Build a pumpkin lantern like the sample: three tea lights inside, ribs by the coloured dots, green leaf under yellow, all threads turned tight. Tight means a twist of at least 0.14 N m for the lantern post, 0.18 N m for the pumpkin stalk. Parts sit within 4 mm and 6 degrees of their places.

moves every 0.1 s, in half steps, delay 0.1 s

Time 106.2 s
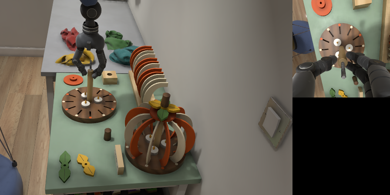C535 R461668520501600500600499501019t500479677i515521678m485520678e451511436

Rt500501500i500495500m500494500
Rt500503499i500499500m500498500
Rt500506497i500497498m500497498
Rt500509496i500496497m500495497
Rt500509496i500494497m500494497
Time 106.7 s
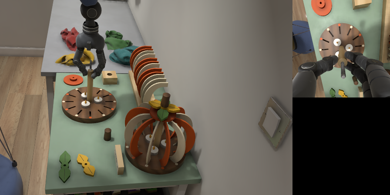C535 R461668519500600500600499501014t500481677i515518679m485518679e451511436

Rt500509497i500494498
hold
R498496502500504500500m500494498
R498496502500516500500
R500496502500544500500
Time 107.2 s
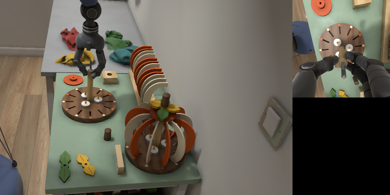C535 R461668519500600500600500499013t500482677i515517678m485518678e451511436

R500496502500572500500e513534477
R500496504500590500500e521560462
R500496502500596500500
R500496502500596500500
